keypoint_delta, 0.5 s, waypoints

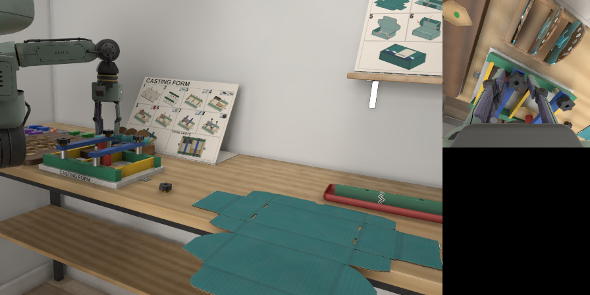R -353 217 1157, 0 100 0, 100 0 0, 42. Base. Camera 1173, 1 22 98, 100 -6 0

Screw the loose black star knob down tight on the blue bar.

R500500500536500443464500556 B500500500
